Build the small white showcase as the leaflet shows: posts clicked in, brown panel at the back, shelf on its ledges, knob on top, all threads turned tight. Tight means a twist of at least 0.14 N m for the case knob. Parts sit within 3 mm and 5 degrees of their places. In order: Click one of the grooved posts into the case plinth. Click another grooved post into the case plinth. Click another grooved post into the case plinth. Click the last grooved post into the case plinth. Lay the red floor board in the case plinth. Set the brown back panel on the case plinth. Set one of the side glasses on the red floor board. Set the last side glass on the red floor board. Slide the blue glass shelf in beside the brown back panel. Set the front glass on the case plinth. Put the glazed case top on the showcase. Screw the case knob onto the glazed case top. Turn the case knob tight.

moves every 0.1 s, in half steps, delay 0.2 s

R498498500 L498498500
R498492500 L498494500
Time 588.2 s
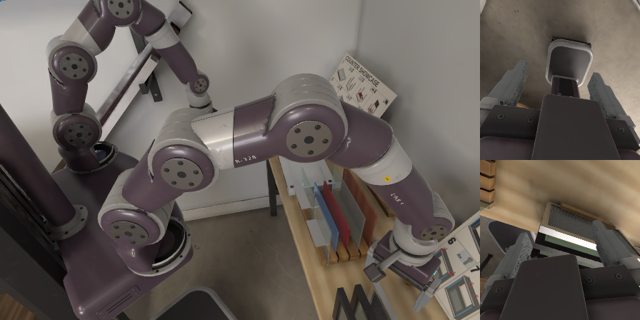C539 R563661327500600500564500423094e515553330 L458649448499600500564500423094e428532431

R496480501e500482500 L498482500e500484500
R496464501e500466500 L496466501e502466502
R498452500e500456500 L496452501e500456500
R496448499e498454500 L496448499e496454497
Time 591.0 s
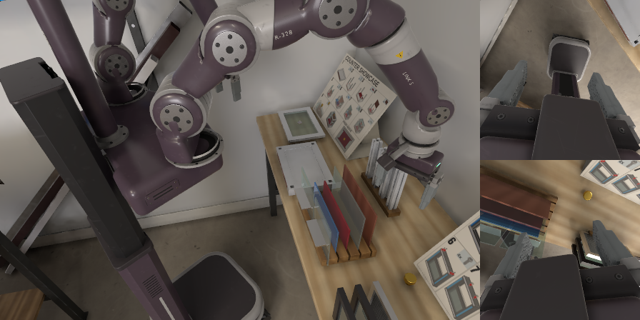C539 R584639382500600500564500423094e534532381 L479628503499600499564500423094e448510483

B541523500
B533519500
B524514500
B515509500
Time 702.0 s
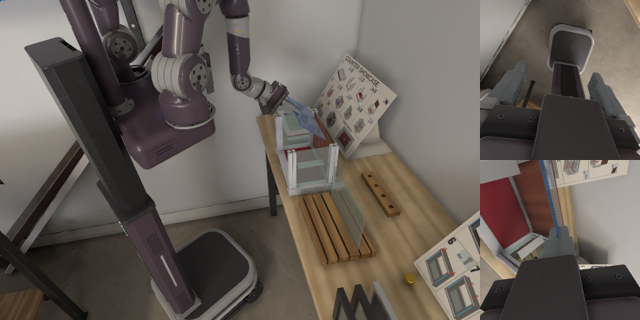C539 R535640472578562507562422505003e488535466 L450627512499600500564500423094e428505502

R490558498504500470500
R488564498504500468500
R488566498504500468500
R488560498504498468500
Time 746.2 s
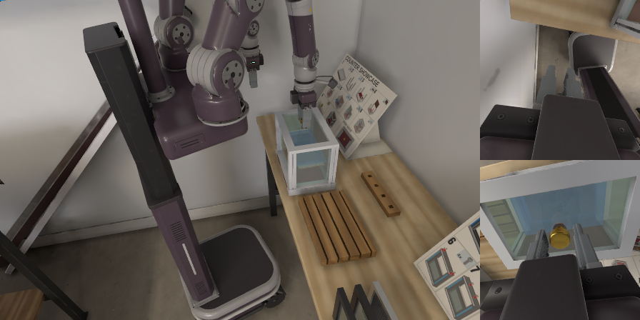C539 R541650473501600500470500595040e524527456 L499643537499600500511500401016e481519525

hold
hold
R498500498502500500460
R499500496
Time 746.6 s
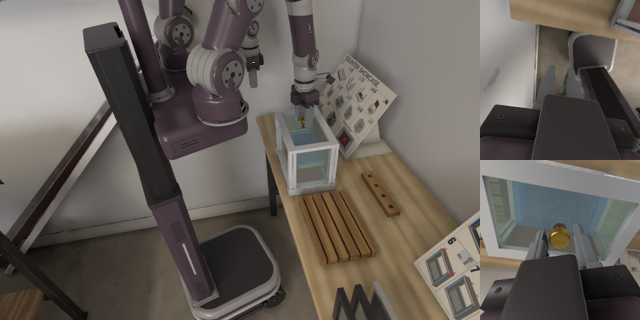C539 R541650473501600500458501591040e524527456 L499643537499600500511500401016e481519525

hold
hold
R498500498500514500500
R498500498500554500500
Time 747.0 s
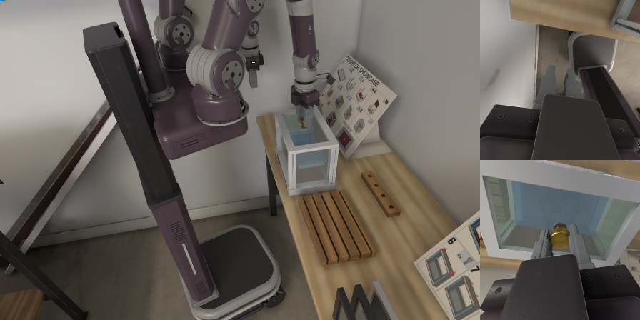C539 R541650472500600500457500590028e524527456 L499643537499600500511500401016e481519525

R498502498500590498500
R498502498500604498500
R498502498500604500500
R498502498500604500500
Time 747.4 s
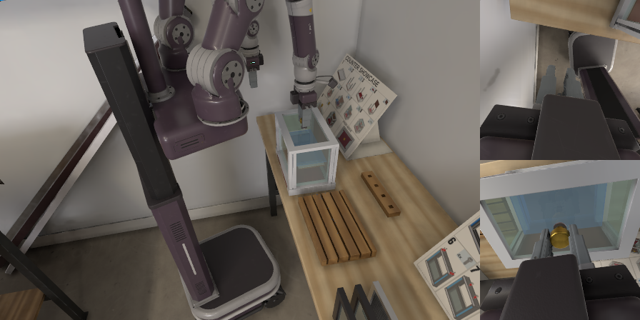C539 R541650472501600500505500600028e524527456 L499642537499600500511500401016e481519525

R498502498500606500500
R498502498500606500500
R498500498500604500500
R500500498498604500500
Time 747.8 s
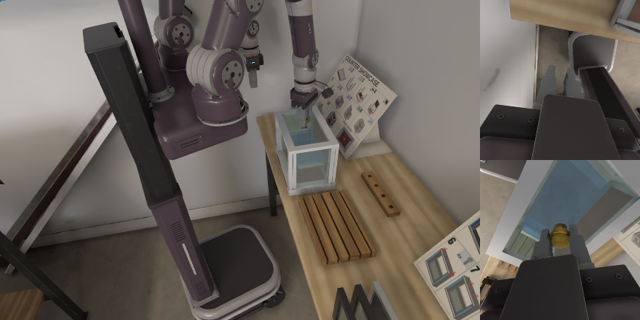C539 R541650472501600500576500565028e524528456 L499643537499600500511500401016e481519525

R500502498498604498500
R498502498500604498500
R500502498500604498500
R500502498500604498500
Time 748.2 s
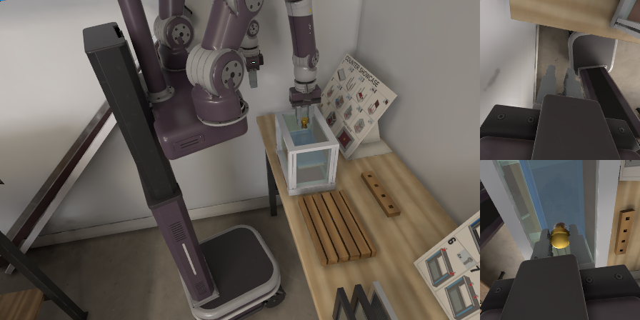C539 R541650472500600499599500490028e523528455 L499642537499600500511500401016e481519525

R500500498500604498500
R500500498498604498500
R500502498498604498500
R500502498498606498500
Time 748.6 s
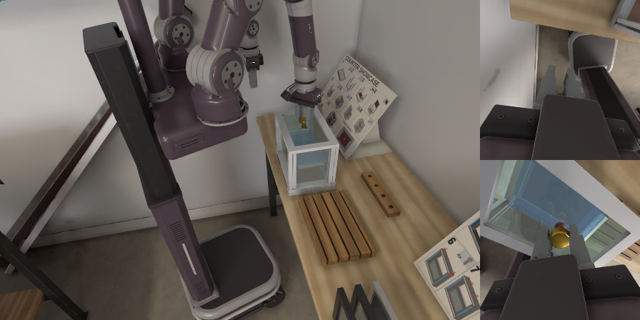C539 R541650472500600499562500421028e523528455 L499643537499600500511500401016e481519525

R500500498498604498500
R500500498498604498500
R500502498498604498500
R501502496498604500500
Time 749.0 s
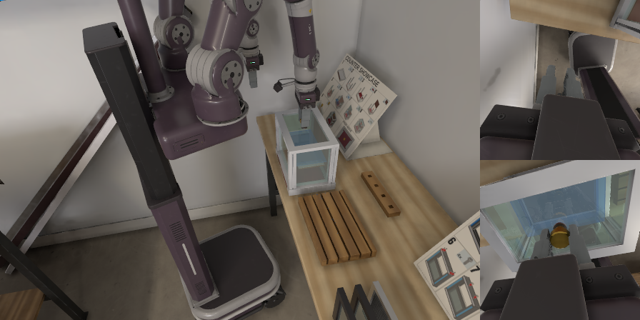C539 R541650472500600500485500401028e523528455 L499643537499600500511500401016e481519525

R501500496500604500500
R501500496500604500500
R501502496498606500500
R499502496498604500500
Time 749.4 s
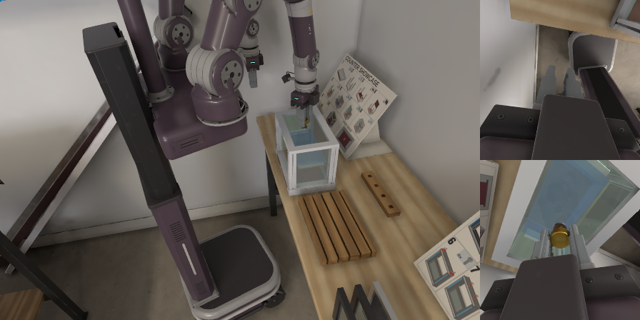C539 R541650472500600500418500443028e523528455 L499643537499600500511500401016e481519525

R499502496500604498500
R499502496500606498500
R498502498500592500500
R498502498498550500500
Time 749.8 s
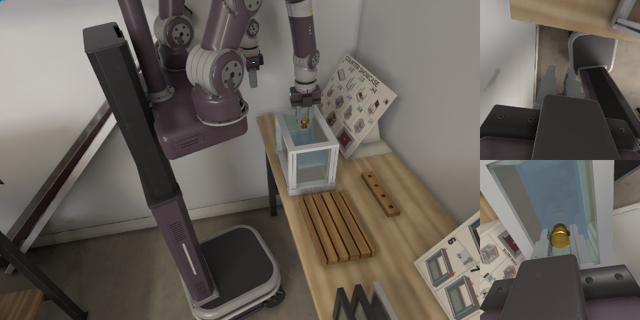C539 R541650472500600501402500520028e523528455 L499643537499600500511500401016e481519525

R498500498498514500500
hold
hold
R498500498500454498510
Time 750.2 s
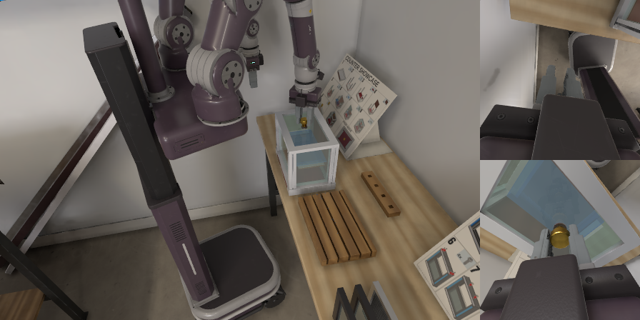C539 R541650472500600500414500551028e523528455 L499643537499600500511500401016e481519525

R498500498500408498500
R498500498500394500500
R498500498502392500500
R500498498502392500500
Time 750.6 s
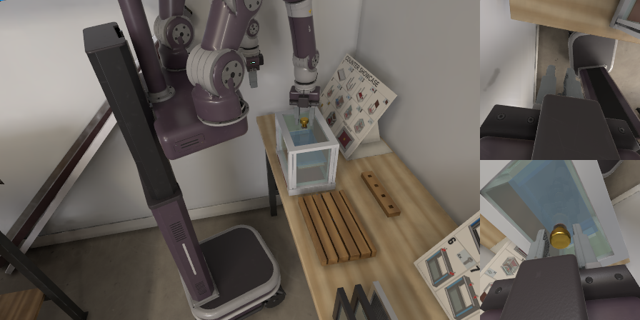C539 R541651472500600500400500508038e523528455 L499642537499600500511500401016e481519525

R498498498500394500500
R498498498500394500500
R498498500502394500500
R498498500502396500500
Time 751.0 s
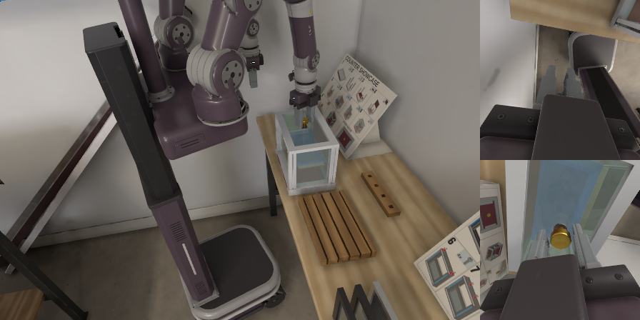C539 R541651472500600501427500432038e523528455 L499642537499600500511500401016e481519525

R500500498500394500500
R500500498500394500500
R498498498500394500500
R496498497502394500500
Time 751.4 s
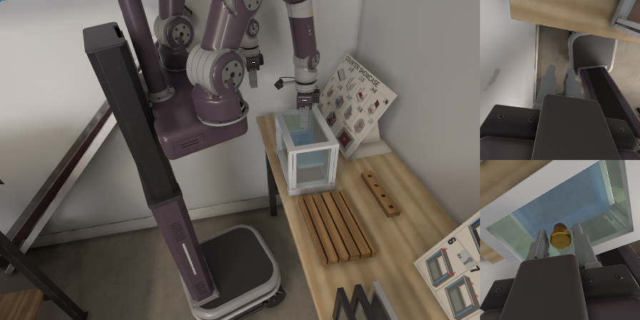C539 R541651472500600501499501400038e523529454 L499642537499600500511500401016e481519525

R496498497502392500500
R498498498500394500500
R500498498500394500500
R500500498500394500500
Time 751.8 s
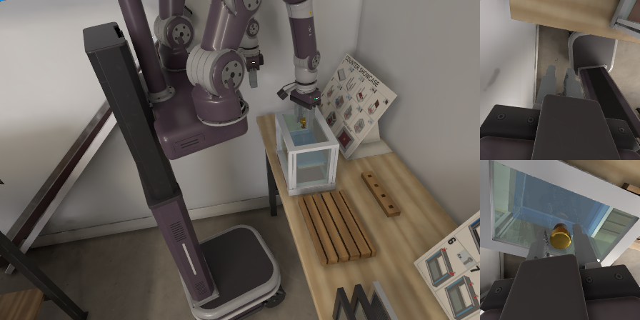C539 R541651472499600501573501432038e523529454 L499642537499600500511500401016e481519525

R498500498500394500500
R498498498502394500500
R498498498502394500500
R498498498500394500500
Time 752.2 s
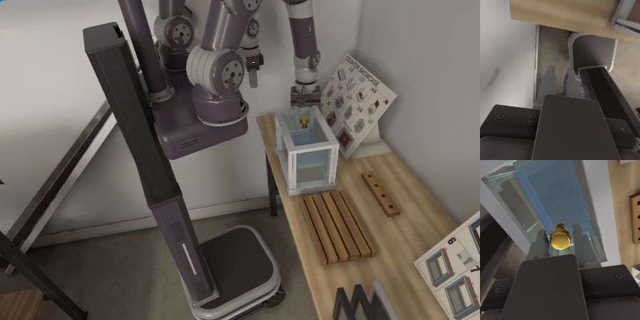C539 R541651472499600500600501508038e523529454 L499643537499600500511500401016e481519525

R498498500500394500500
R498498500502394500500
R498500498502396500500
R499500496502394498500
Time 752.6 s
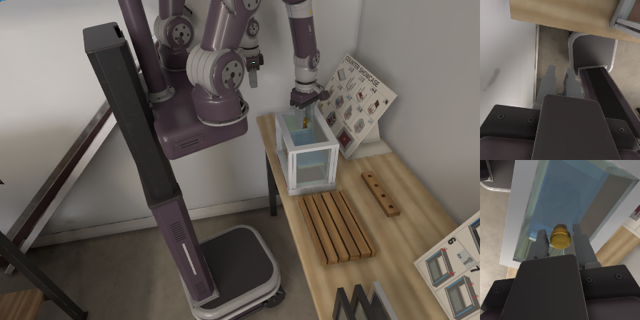C539 R541651472499600499554501584038e523529454 L499643537499600500511500401016e481519525

R500498498502394498500
R500498498500394500500
R498498498500408500462
R498498500500484500500
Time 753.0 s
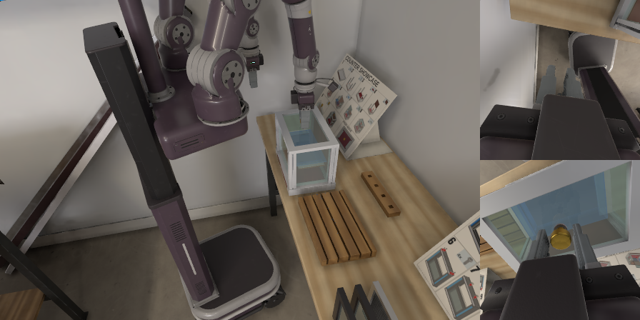C539 R541651472500600500486500599038e522529454 L499642537499600500511500401016e481519525

R498498498500566500500
R498498498500600500500
R498498498500608500500
R498500498500608500500
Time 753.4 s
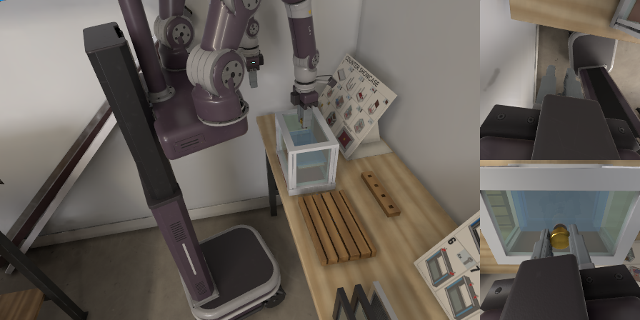C539 R541651472500600499502501600028e522529454 L499643537499600500511500401016e481519525

R498500498498606500500
R498500498498606500500
R498500498498606500500
R498500498498606500500
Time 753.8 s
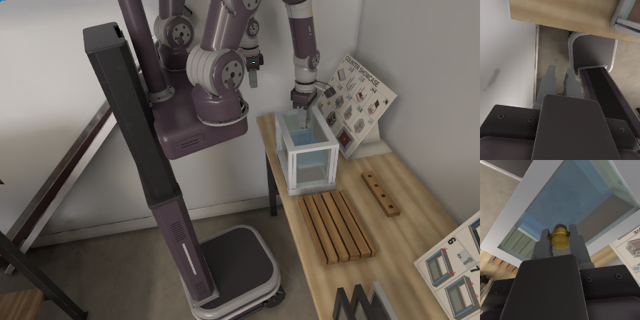C539 R541651472500600500568500573028e523529454 L499642537499600500511500401016e481519525

R498500498500606500500
R498500500500608500500
R498500500500608502500
R498500500500606500500
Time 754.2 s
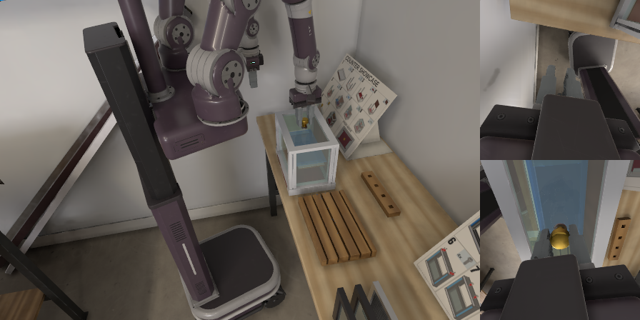C539 R541651472500600500600500500028e523529454 L499643537499600500511500401016e481519525

R498500498500606500500
R498500498500606502500
R498500498498606500500
R498500498498606500500
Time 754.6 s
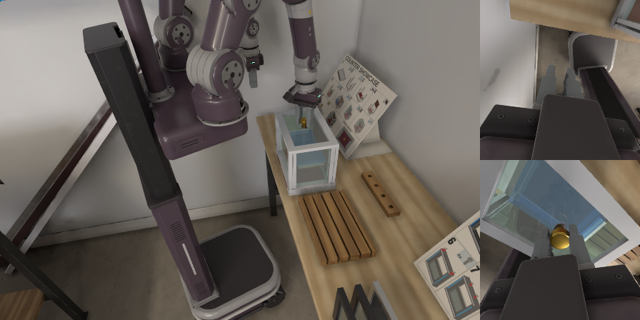C539 R541651472499600501568501427028e523529454 L499643537499600500511500401016e481519525

R500500498500606500500
R500500498500606500500
R500500498498606500500
R500500498498606500500
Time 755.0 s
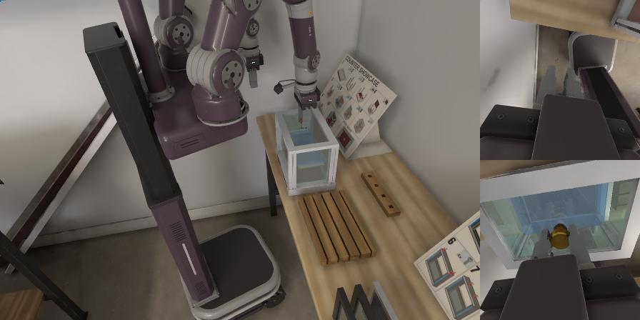C539 R541651472499600501493501400028e523529454 L499642537499600500511500401016e481519525

R498500498498606500500
R498500498498608500500
R498500498498606502500
R498500498500606502500
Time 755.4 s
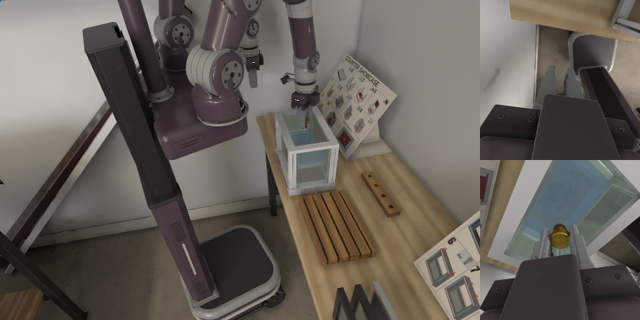C539 R541651472500600501422501438028e523528455 L499643537499600500511500401016e481519525

R498500498500606500500
R498500498498608500500
R498500498500600502500
R498500498500560500500
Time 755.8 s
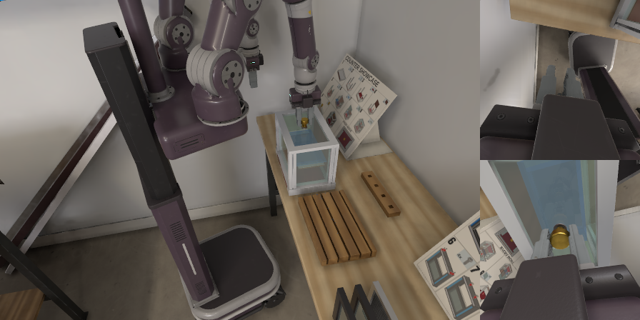C539 R541651472501600501401501515028e523528455 L499643537499600500511500401016e481519525

hold
hold
hold
R498500498500456500510
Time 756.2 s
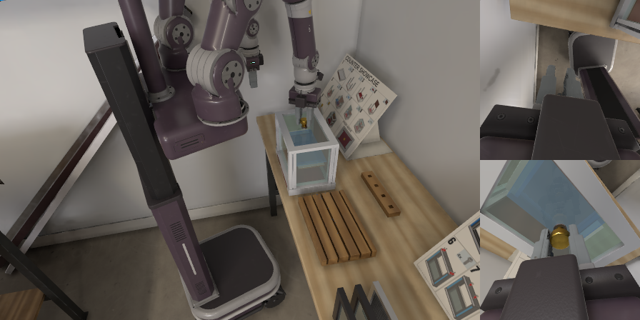C539 R541651472501600500413500550028e523529455 L499643537499600500511500401016e481519525

R498500498500410500500
R498500498500394500500
R500498498500392500500
R500498498500394500500
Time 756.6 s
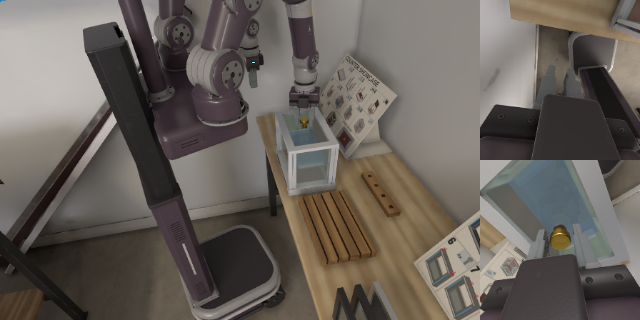C539 R541651472501600500400501508038e523529455 L499643537499600500511500401016e481519525

R500498500500394500500
R498498500500392500500
R498498498500394500500
R498498498500396500500
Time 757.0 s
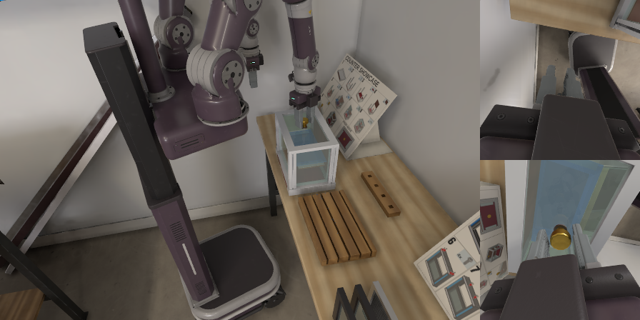C539 R541651472501600500427501432038e523529455 L499642537499600500511500401016e481519525

R498498498500394500500
R498498498500394500500
R500500498500394500500
R500500498500394500500
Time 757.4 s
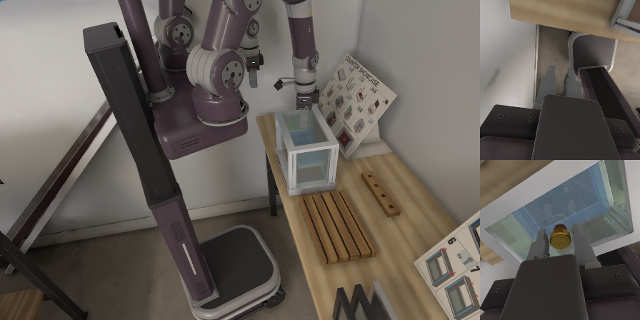C539 R541651472501600500499500400038e523528455 L499642537499600500511500401016e481519525

R498498498498394500500
R498498498498394500500
R498498500500394500500
R498498500500394500500
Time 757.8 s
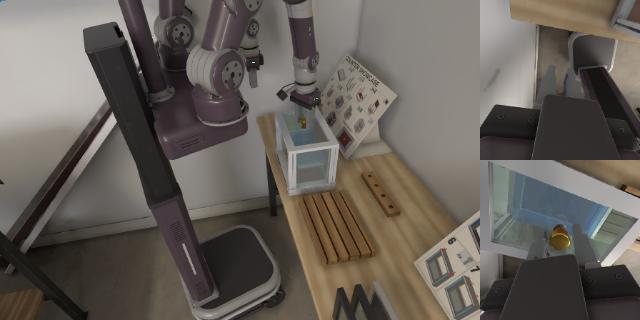C539 R541651472501600500573499432038e523529455 L499643537499600500511500401016e481519525

R498498498500394500500
R498500498500394500500
R498500498500394500500
R498498498500392500500
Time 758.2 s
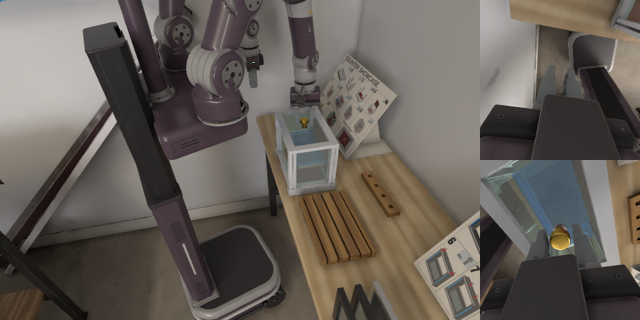C539 R541651472501600501600499507038e523529455 L499643537499600500511500401016e481519525

R498498498500396500500
R498498498500394500500
R498498498500394500500
R500498498500394500500
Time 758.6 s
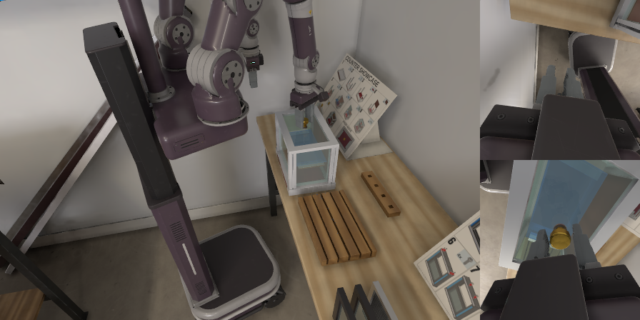C539 R541651472500600500563500578038e523529455 L499643537499600500511500401016e481519525

R498500500500394500500
R498500500502394500500
R498498498502408500462
R498498498500486498500
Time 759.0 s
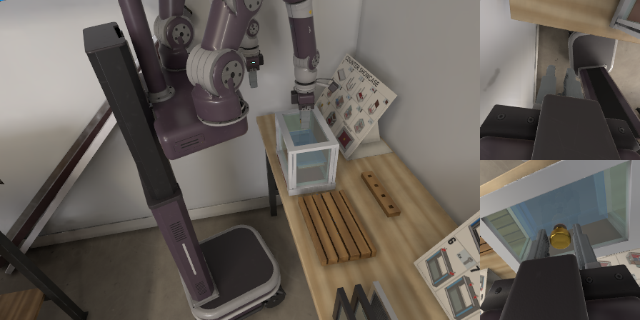C539 R541651472500600500486500599038e523529455 L499643537499600500511500401016e481519525

R498498498500566498500
R498498498500600500500
R498500498500608500500
R500500498500608500500
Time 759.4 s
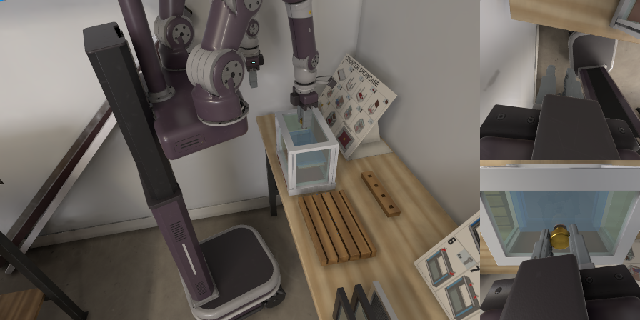C539 R541651472500600501492499600028e523529455 L499643537499600500511500401016e481519525

R500500498500606500500
R500500498500606500500
R500500498500608500500
R500500498500606500500
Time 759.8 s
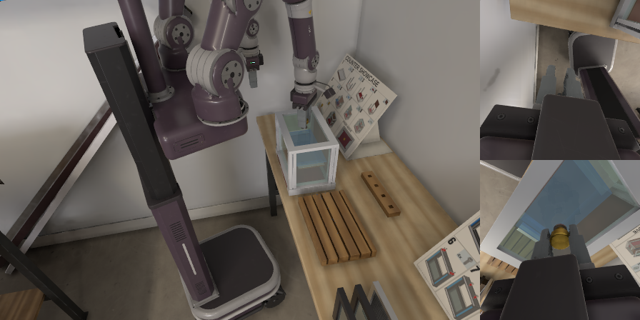C539 R541651472500600501568499573028e523529455 L499642537499600500511500401016e481519525

R498500498500606500500
R498500498500606500500
R500500498500606500500
R500500498500606500500
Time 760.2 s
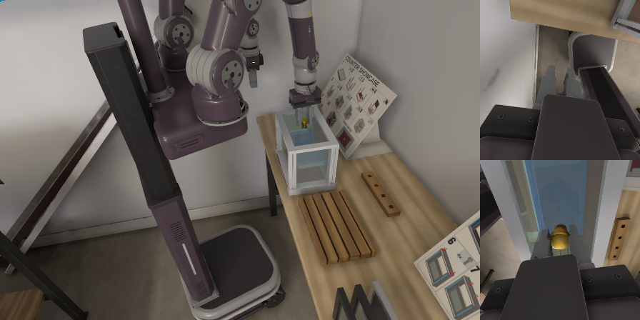C539 R541651472501600500600499499028e523529455 L499643537499600500511500401016e481519525

R500500498500606500500
R500500498500606500500
R500500498500606500500
R500500498500606500500
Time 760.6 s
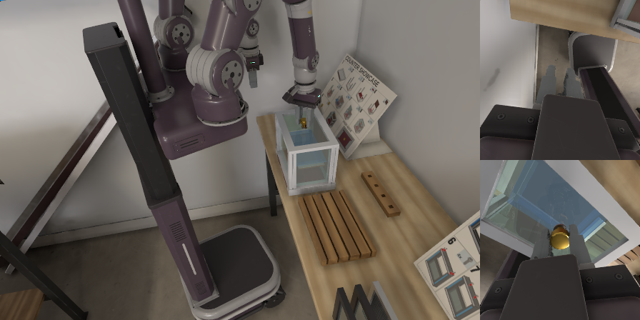C539 R541651472500600500567500426028e523529455 L499642537499600500511500401016e481519525

R500500498500606500500
R498500498500606500500
R498500498500606498500
R500500498500608500500
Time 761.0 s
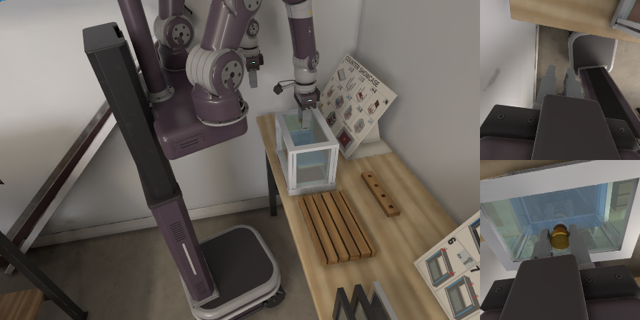C539 R541651472500600500492500400028e523529455 L499643537499600500511500401016e481519525

R500500498500606500500
R498500498500606500500
R498500498500606500500
R498500498500606500500
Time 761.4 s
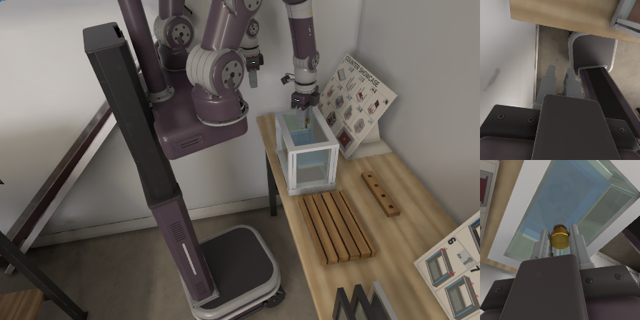C539 R541651472500600500415500447028e523529455 L499642537499600500511500401016e481519525

R498500498500606500500
R498500498500606500500
R498500498500598500500
R498500498500560500500
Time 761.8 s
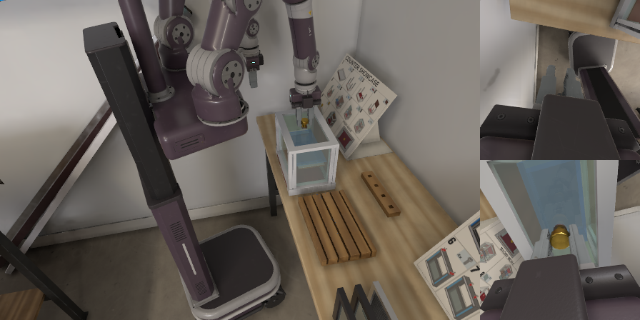C539 R541651472500600501401500516028e523529455 L499643537499600500511500401016e481519525

hold
R498500498500504500500
hold
hold
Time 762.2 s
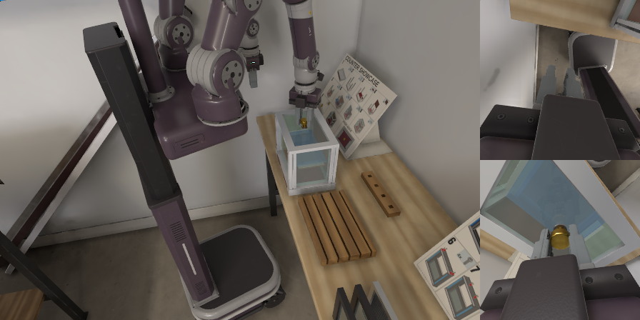C539 R541651472500600501414500550028e523529455 L499643537499600500511500401016e481519525

R498500498500454500510
R498500498500408500500
R500498500500392500500
R498498500500394500500
